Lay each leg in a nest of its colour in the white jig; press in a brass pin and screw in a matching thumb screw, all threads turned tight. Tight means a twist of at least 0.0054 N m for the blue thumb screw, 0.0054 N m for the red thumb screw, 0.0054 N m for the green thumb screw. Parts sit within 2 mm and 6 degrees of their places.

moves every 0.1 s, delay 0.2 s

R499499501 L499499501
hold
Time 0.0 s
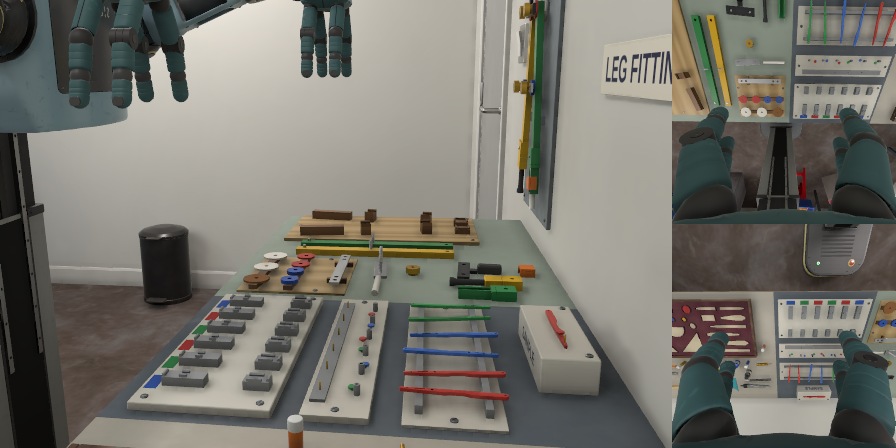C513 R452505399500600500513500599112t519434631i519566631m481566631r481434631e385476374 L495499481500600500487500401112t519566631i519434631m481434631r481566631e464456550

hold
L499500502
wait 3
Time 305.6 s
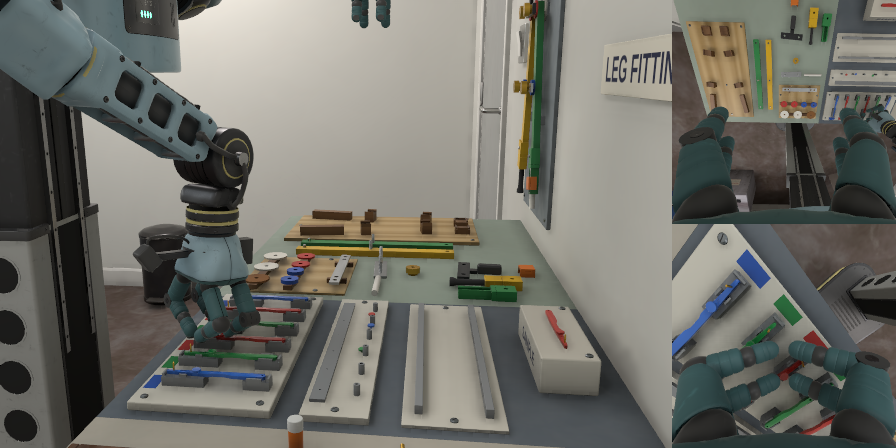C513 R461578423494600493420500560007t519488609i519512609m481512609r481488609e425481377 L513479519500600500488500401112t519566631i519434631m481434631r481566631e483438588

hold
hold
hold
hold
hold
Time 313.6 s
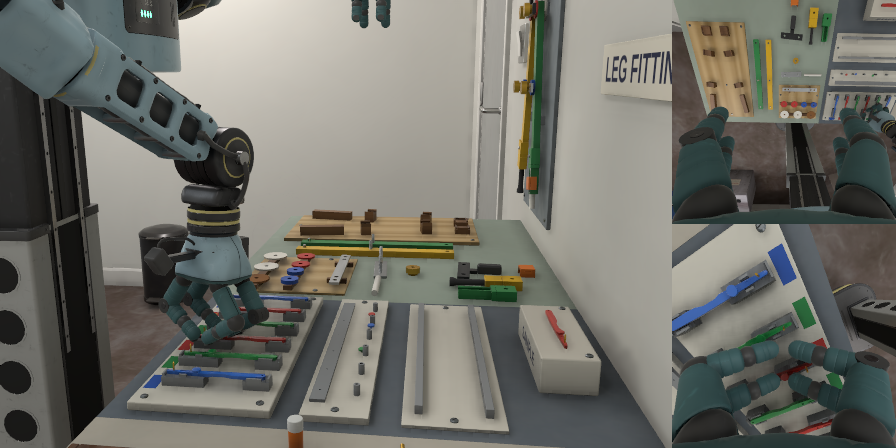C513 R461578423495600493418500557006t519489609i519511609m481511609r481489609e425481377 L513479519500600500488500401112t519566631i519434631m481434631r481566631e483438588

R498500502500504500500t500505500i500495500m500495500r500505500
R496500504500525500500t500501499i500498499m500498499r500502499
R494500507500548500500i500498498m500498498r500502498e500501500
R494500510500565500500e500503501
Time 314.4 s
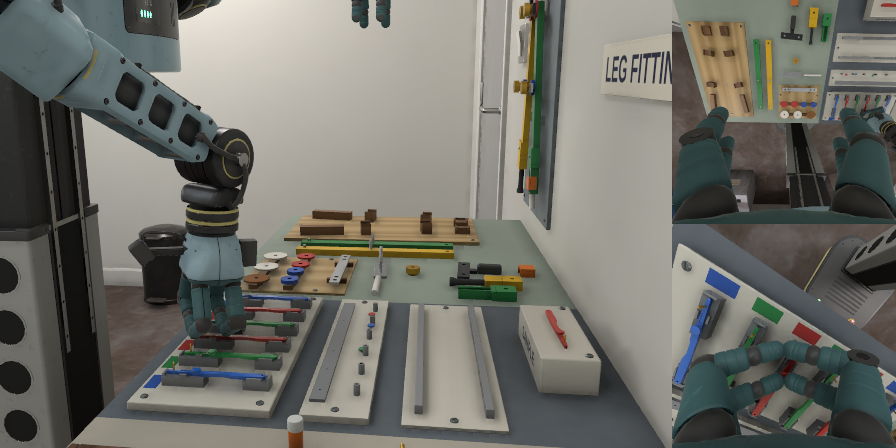C513 R459578427492600498480500598000t519493609i519506609m481508609r481492609e425482377 L513479519500600500488500401112t519566631i519434631m481434631r481566631e483438588

R504500512501575500500
R506500510501575500500
R507500508500571500500
R506500505500550500500t500499500i500501499m500500499r500501499
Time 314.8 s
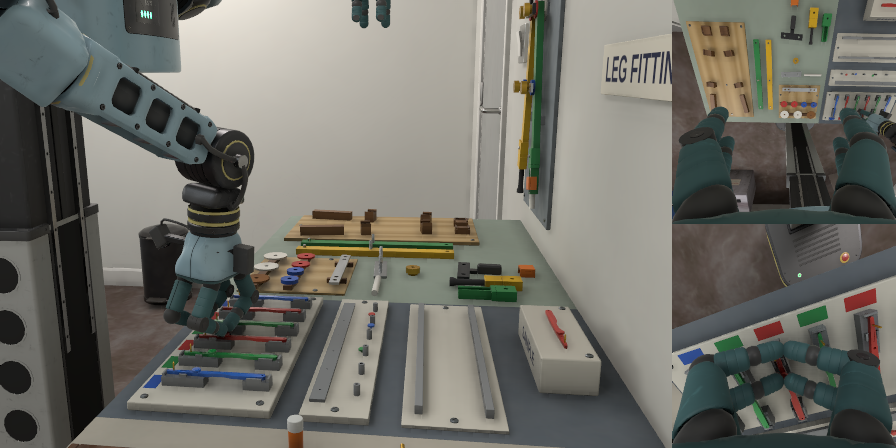C513 R460578431493600505562500578000t519493609i519506609m481508609r481492609e423484377 L512479519500600500488500401112t519566631i519434631m481434631r481566631e483438588

R503499503500527500500t500497500i500503500m500502500r500498500
Rt500495500i500505500m500504500r500496500
hold
hold
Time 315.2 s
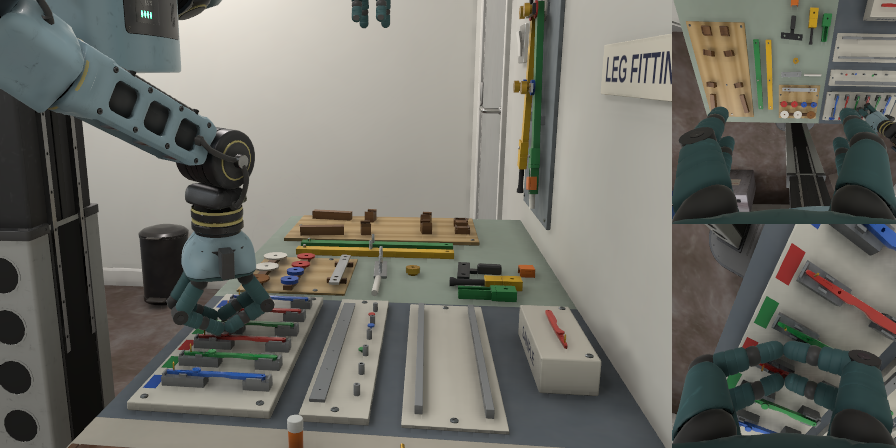C513 R462578432497600508594500534001t519491609i519508608m481509609r481492609e422485377 L513479519500600500488500401112t519566631i519434631m481434631r481566631e483438588

R498500500500496500500
R496499498500476500500
R493497496500452500500
R491497493500435500500e505494499
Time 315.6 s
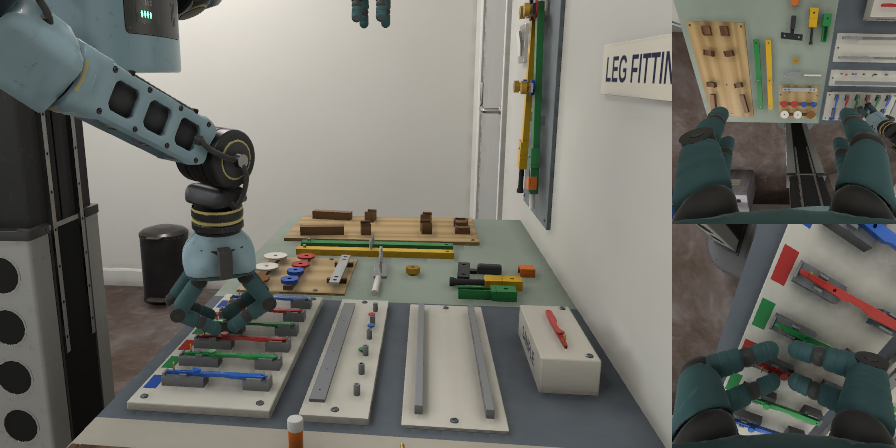C513 R462578432497600508593500536007t519488609i519512609m481512609r481488609e422484377 L513479519500600500488500401112t519566631i519434631m481434631r481566631e483438588

R491497492500428500500e506493499
R494498490500426500500
R496499489500425500500
R499500488500425500500
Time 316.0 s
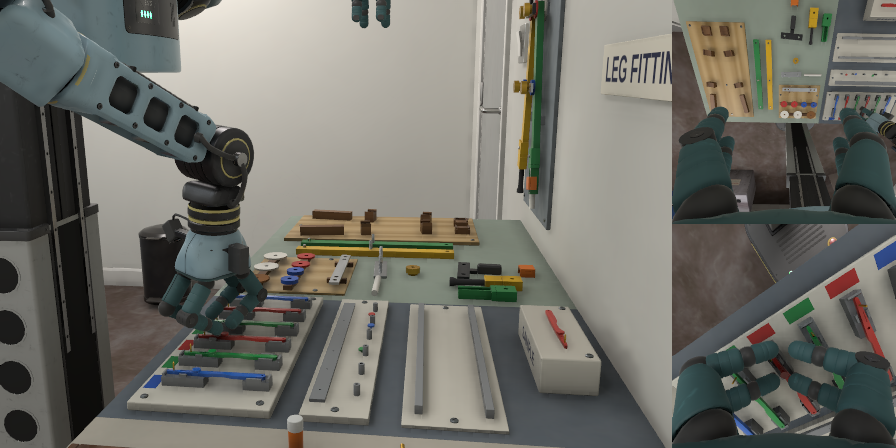C513 R459577429492600503536500593008t519488609i519512609m481512609r481488609e424482377 L513479519500600500488500401112t519566631i519434631m481434631r481566631e483438588

R501501488500425500500
R504502489499425500500
R505502491499429500500t500505500i500495500m500495500r500505500
R504501494499449500500
